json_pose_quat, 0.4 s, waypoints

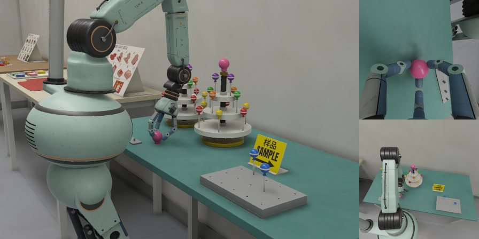R 274 92 34, -38 2 -92, -62 74 27, 38, tips 0 -28 144, 23 13 144, -23 13 144. Base. Camera -503 -1315 499, 51 82 -24, 85 -53 0
{"arm": {"position": [0.274, 0.092, 0.034], "rotation": [0.178, 0.353, -0.915, -0.080], "gripper": 0.038, "thumb": [0.000, -0.028, 0.144], "index": [0.023, 0.013, 0.144], "middle": [-0.023, 0.013, 0.144]}, "base": [0.000, 0.000, 0.000]}

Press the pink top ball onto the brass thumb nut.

{"arm": {"position": [0.274, 0.092, 0.035], "gripper": 0.041, "thumb": [0.000, -0.029, 0.147], "index": [0.025, 0.014, 0.147], "middle": [-0.024, 0.013, 0.147]}}
